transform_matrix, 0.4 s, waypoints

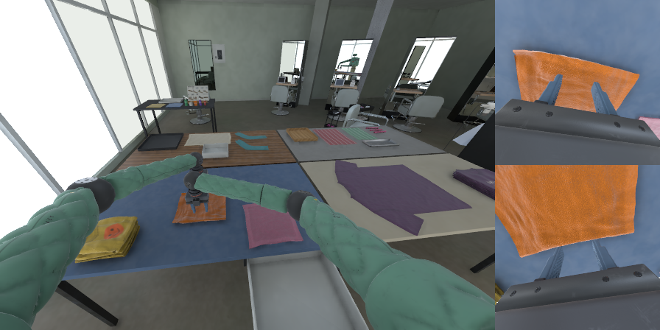R 801 171 887, 0 -1 -100, 0 -100 1, 55. L 1002 191 882, 0 -1 -100, 0 -100 1, 56. Base. Head -7 33. Camera 158 -7 1594, 83 -10 -55, -12 -99 0
right matrix: 1.000 -0.003 0.000 0.801 -0.003 -1.000 -0.008 0.171 0.000 0.008 -1.000 0.887; gripper: 0.055
left matrix: 1.000 -0.001 0.002 1.002 -0.001 -1.000 -0.007 0.191 0.002 0.007 -1.000 0.882; gripper: 0.056
base: 0.000 0.000 0.000
head: -0.122 0.575

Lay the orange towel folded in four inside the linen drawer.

right matrix: 1.000 -0.003 0.004 0.807 -0.003 -1.000 -0.005 0.184 0.004 0.005 -1.000 0.875
left matrix: 1.000 -0.001 0.002 1.003 -0.001 -1.000 -0.007 0.188 0.002 0.007 -1.000 0.872
